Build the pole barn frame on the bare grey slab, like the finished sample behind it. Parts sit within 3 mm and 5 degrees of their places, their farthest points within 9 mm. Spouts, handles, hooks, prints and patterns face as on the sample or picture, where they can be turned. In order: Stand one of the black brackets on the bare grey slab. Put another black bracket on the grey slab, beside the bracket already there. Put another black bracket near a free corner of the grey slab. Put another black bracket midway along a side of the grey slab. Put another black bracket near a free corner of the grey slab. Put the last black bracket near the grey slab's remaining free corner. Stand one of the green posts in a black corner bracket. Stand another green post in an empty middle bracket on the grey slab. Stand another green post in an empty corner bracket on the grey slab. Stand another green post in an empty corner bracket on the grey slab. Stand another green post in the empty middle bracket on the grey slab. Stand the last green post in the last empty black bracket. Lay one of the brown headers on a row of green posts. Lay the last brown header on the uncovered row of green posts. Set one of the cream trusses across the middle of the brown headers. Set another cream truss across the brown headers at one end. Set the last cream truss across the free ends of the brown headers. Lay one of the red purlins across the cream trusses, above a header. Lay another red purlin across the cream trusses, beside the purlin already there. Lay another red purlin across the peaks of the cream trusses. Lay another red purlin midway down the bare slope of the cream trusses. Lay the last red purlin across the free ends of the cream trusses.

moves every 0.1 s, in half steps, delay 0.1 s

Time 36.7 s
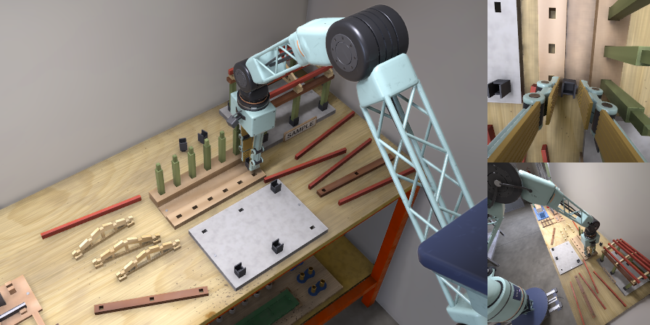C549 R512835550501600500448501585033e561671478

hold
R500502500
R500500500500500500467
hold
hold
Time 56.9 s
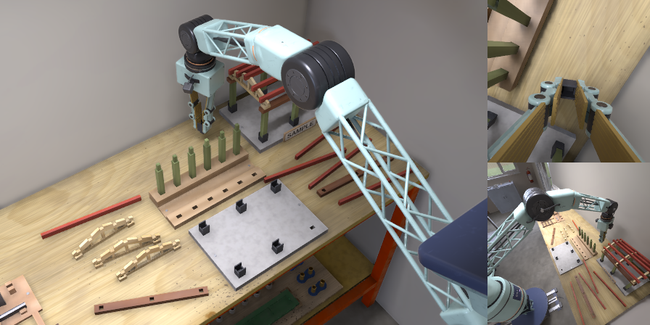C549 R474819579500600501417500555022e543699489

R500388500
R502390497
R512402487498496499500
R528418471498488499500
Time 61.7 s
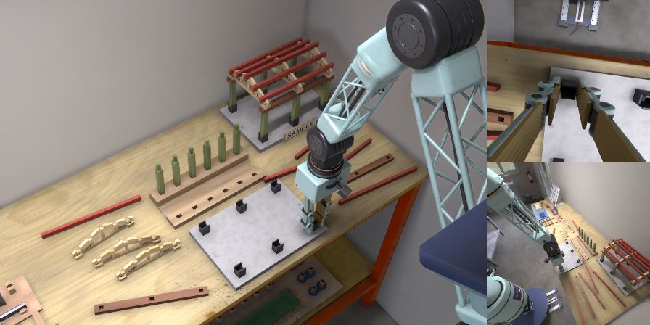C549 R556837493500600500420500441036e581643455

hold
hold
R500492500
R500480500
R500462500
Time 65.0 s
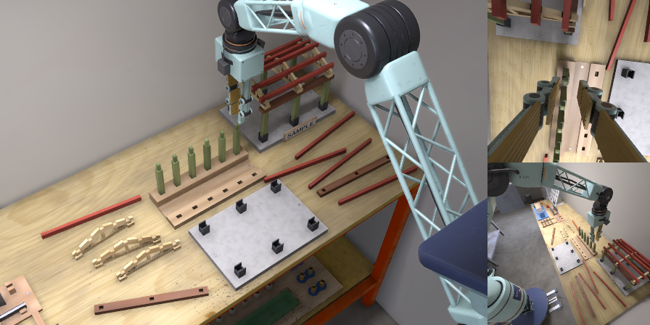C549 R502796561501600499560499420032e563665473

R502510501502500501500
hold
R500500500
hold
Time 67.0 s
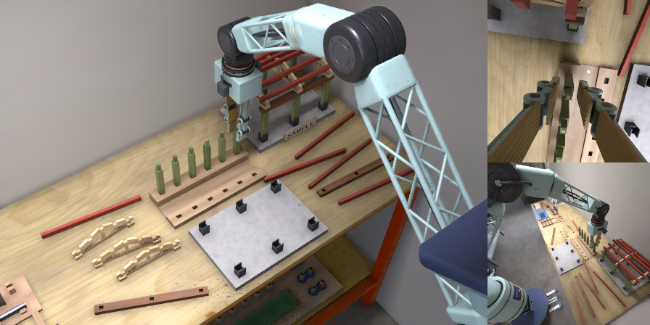C549 R501814561501600500560500420023e560670477

hold
hold
hold
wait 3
R500486500
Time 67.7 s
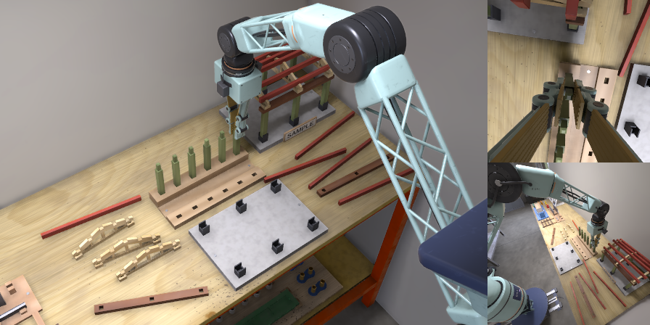C549 R501814561501600500560500420014e560670477

R500468500
R501446498
R505436494
R522432474
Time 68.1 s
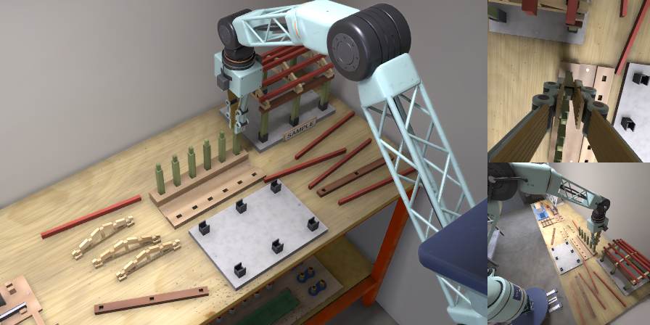C549 R502804561500600501560500420014e562666474

R541436451
R559450429
R567466418
R572482411
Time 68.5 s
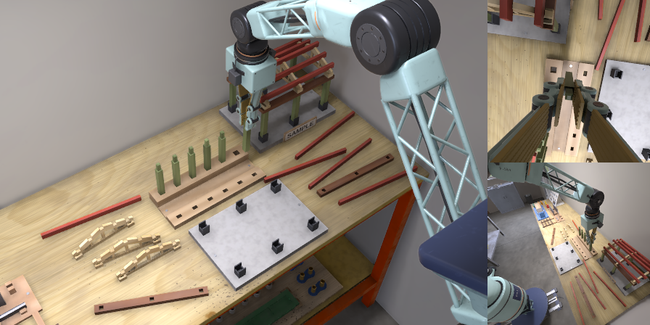C549 R512794547499600502560502420014e572651461

R574488408
R573492410
R573494410
R573494410
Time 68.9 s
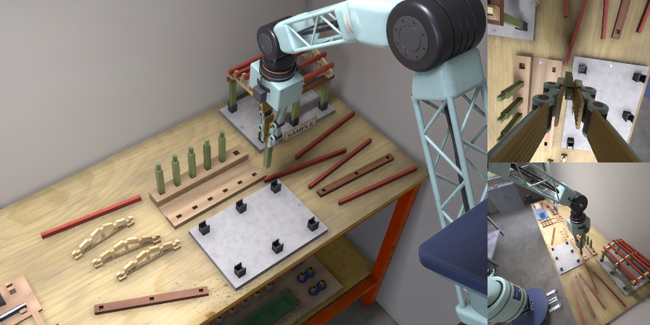C549 R528792528499600502560502420014e583638447

R575494411
R573492412
R575496411
R573504410
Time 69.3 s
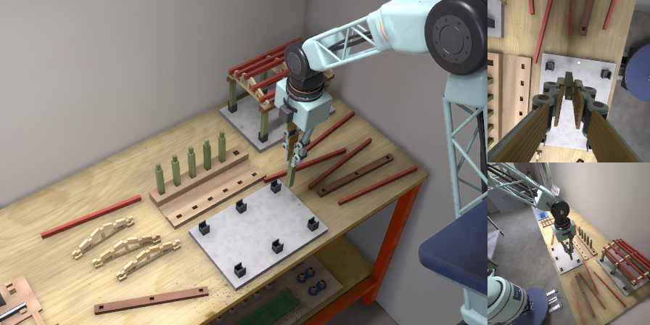C549 R544791509499600502560502420014e594629433

R569516414
R556530429
R541542451
R522542474
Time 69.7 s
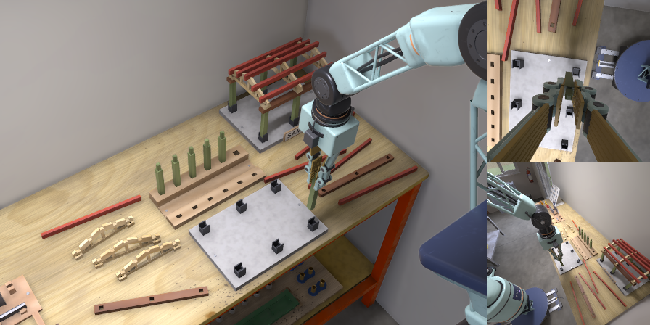C549 R556796494499600502560502420014e600625426

R507532490
R501516498
hold
hold
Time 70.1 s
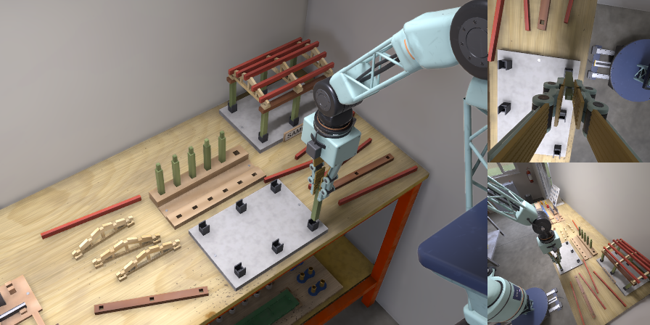C549 R557800493501600500560500420014e598626429

hold
R498504499
R497508500
R497510500
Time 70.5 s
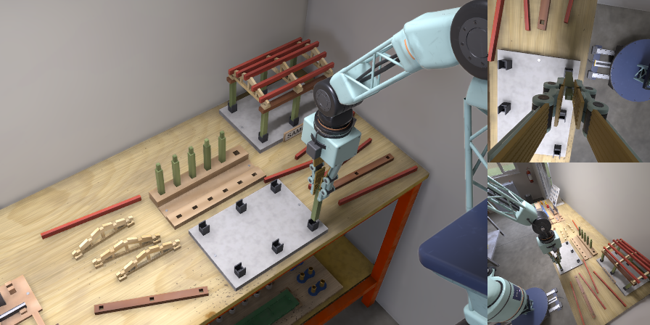C549 R556801493501600500560500420014e597626429

R499508502
R500508500
R500510500
R500514500
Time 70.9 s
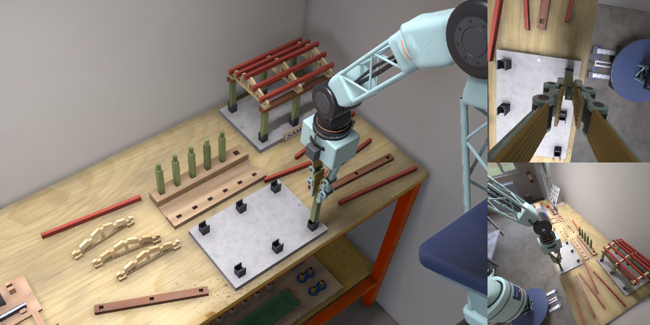C549 R556803493501600500560500420014e596627430

R500518500
R500520500
R500518500
R500518500
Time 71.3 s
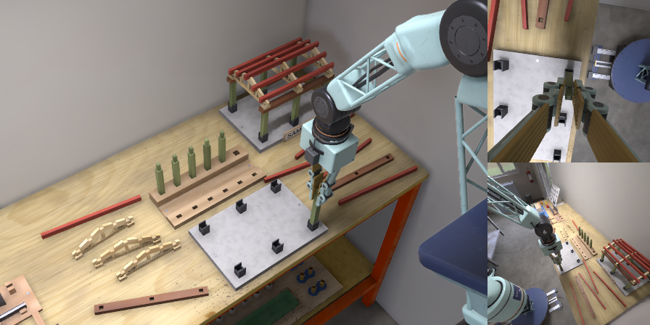C549 R556807493501600500560500420014e595629433

R500518500
R500516500
R500512500
R500506500502500501500
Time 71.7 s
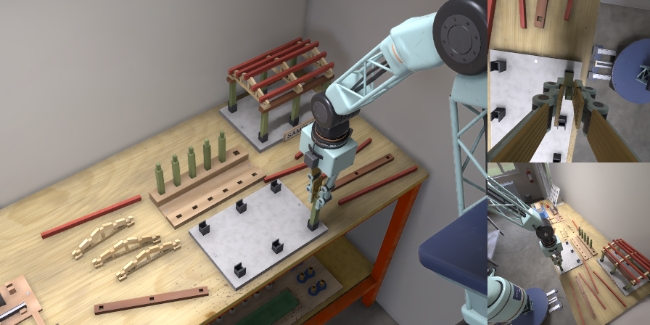C549 R556810493501600500560500420014e593630435

R500504500
hold
hold
R500504500500500500514
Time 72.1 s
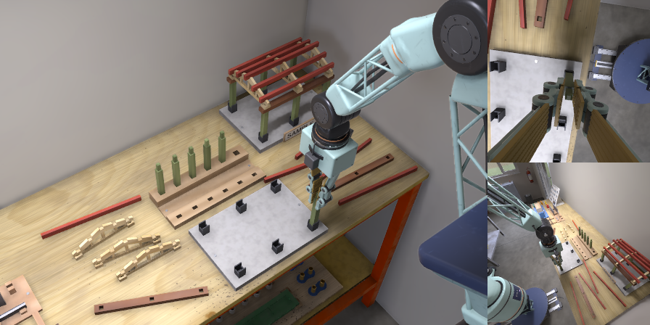C549 R556810493501600500560500420014e593630435

hold
hold
hold
R500490500
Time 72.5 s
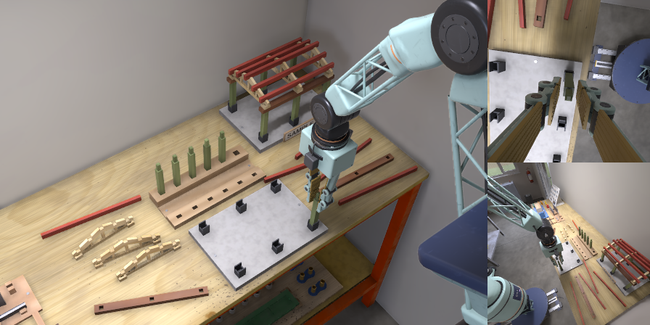C549 R556811493501600500560500420029e593630436

R499478502
R500460500
R500446500
R496436502
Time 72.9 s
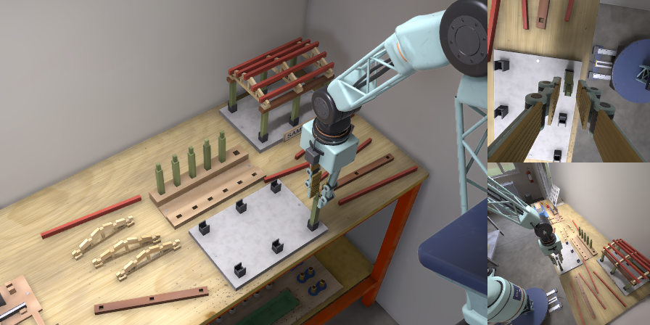C549 R556803493500600500560500420029e597627430

R491432509
R475438524500500500503
R451446544
R430462563
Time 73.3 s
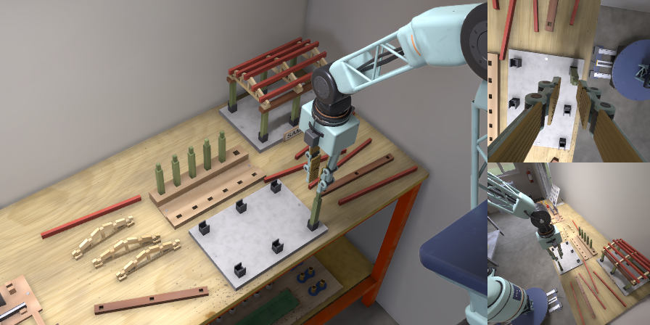C549 R551789498500600501560501420032e599625425

R420480573
R416494578
R415500577
R414502578
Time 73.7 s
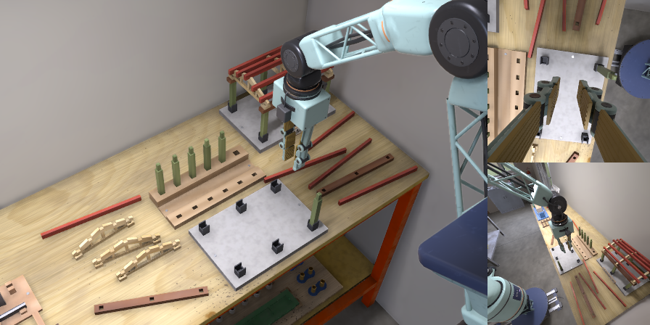C549 R534786513501600500560499420032e588632436

R414504578
R414504578
R414504578
R414504578
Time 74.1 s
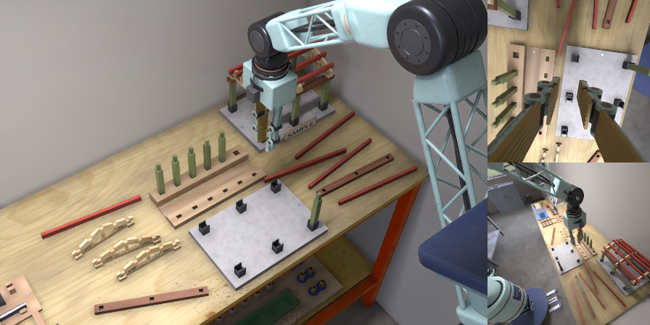C549 R517786529502600499560498420032e576642449

R414506578
R416512578
R416522578
R426536568
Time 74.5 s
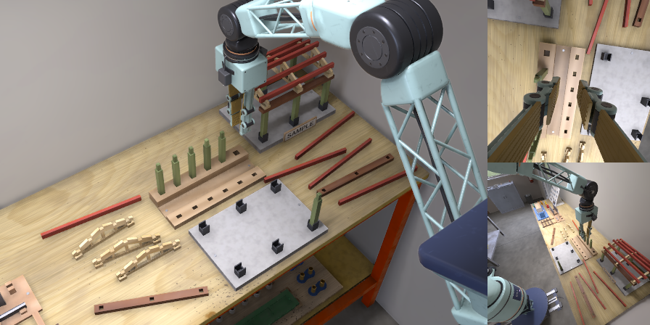C549 R499788545502600499560498420032e564655461

R444548551
R465548531
R484540515
R494524505
